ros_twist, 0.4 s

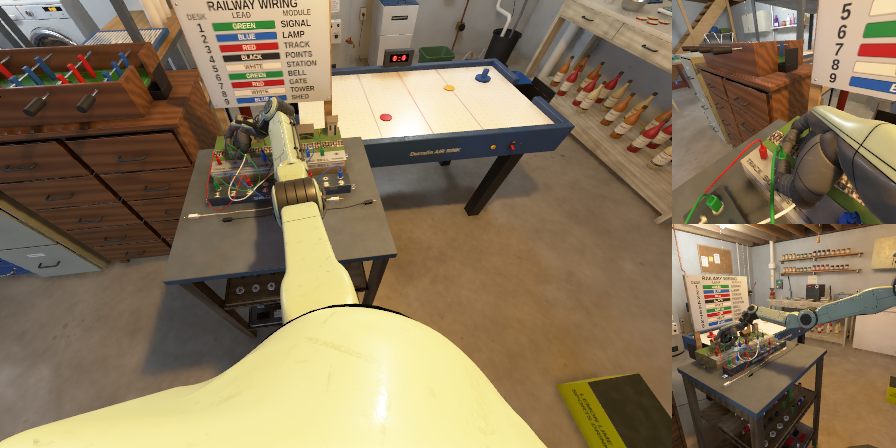R 717 508 94, -40 44 -80, 72 69 2, 0, tips 22 43 128, 28 68 131, 8 54 75, -14 52 67. Base. Camera 101 15 668, 57 12 -81, 20 -98 0

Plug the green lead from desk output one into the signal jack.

twist: {linear: {x: -0.005, y: 0.002, z: -0.019}, angular: {x: 0.00, y: 0.00, z: 0.00}}
gripper: {position: 0.000}
thumb: {thumb_x: -0.001, thumb_y: -0.008, thumb_z: 0.005}
index: {index_x: -0.002, index_y: 0.009, index_z: 0.006}
middle: {middle_x: 0.000, middle_y: 0.000, middle_z: 0.000}
ring: {ring_x: 0.000, ring_y: 0.001, ring_z: 0.001}
cmd_vel: {linear: {x: 0.000, y: 0.000}, angular: {z: 0.000}}
